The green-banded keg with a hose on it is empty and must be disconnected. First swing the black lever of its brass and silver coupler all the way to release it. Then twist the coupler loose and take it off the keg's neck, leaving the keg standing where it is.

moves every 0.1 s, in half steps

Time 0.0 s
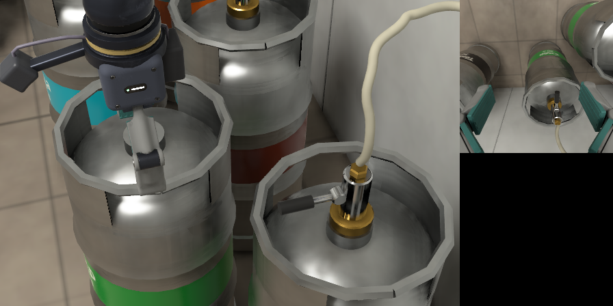C547 R475628372500600500473500596096e460503347

R500500500500500500460
R503510505505506497460
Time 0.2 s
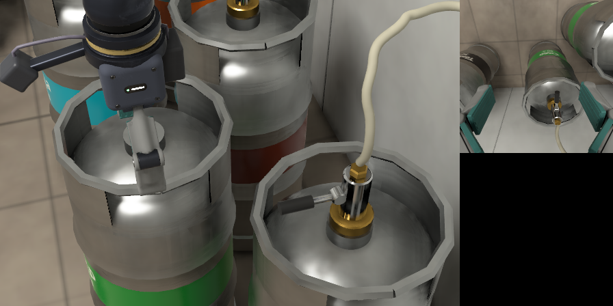C547 R475629372500600501473499596096e460503347

R511522515515516492460
R517536523523526486500
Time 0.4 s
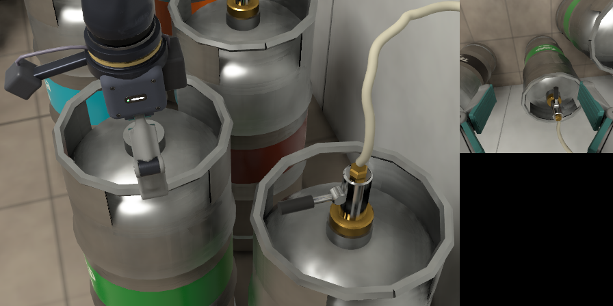C547 R476632374505600507481494598092e461504348

R522546530531534482460
R525552532537540479460
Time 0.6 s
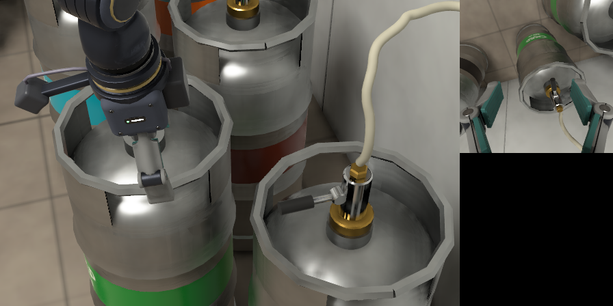C547 R479638378513597519494482598076e462508351

R526552534537540479500
R526552534537540479500
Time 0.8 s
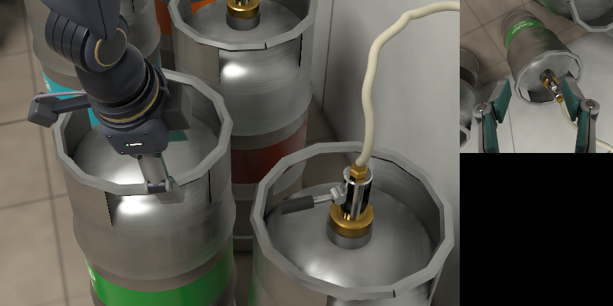C547 R482644382524593529507468595057e463515356

R528552532538540478500
R529552531537540476500
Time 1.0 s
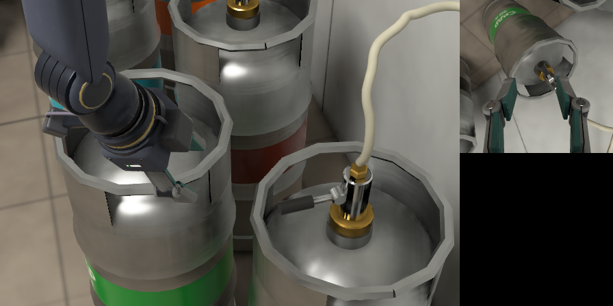C547 R485650385537585537518454587048e465524361

R527552529537540479500
R530552529537540479500
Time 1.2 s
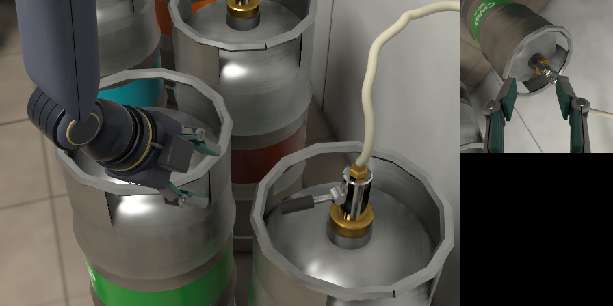C547 R488655388549577542527441577048e465534365

R530552529537540479500e485608532
R530552526537540479500
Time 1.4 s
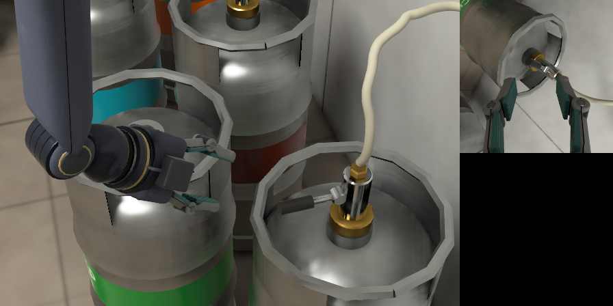C547 R492661392561566543532429563048e463546368

R531552522537538479500
R532552521537538479500
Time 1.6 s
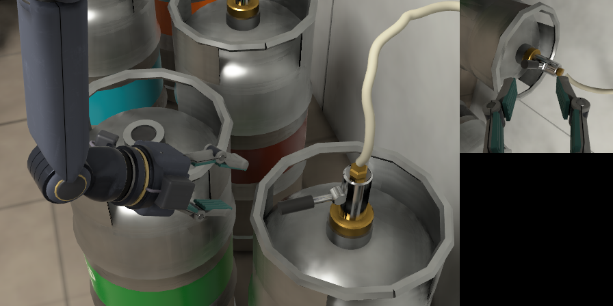C547 R495667394572555542535419547048e462558370

R534552519537540479500e505618486
R529544515533536481500e507606480
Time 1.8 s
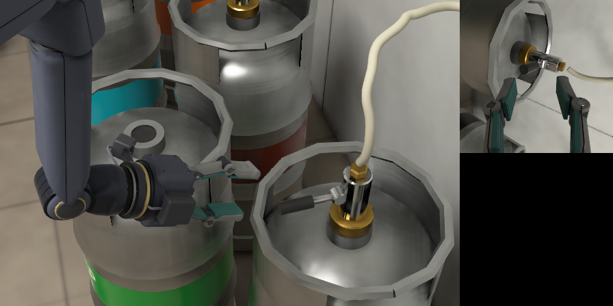C547 R499673396582544536534411530048e462571369

R524534506523526486500
R513520503515514492500
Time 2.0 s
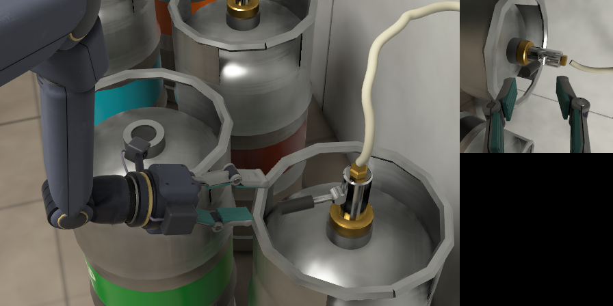C547 R501676396587537532532407521048e462580367

R506508502
hold
